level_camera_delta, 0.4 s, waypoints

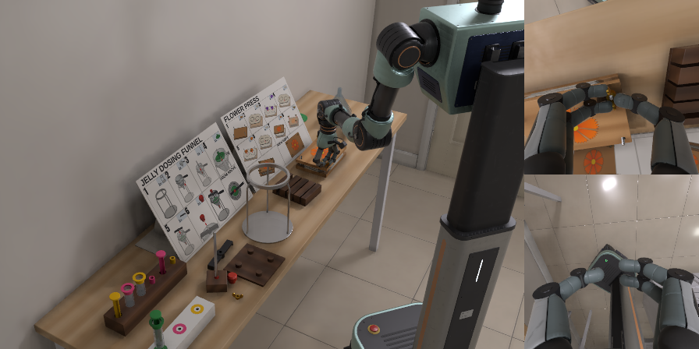R 900 1122 1831, -2 100 1, 85 2 -53, 19, tips 0 -18 129, 12 17 130, -12 18 131. L 245 1180 1824, -1 100 0, -71 0 -70, 3, tips 0 12 129, 12 -12 131, -12 -5 130. Base. Camera 1229, 0 56 83, 100 -1 0

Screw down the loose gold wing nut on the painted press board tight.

R500500500500500500500t500500500i500500500m500500500 L500502499500528499497t500488493i500515491m500507496 B500500500
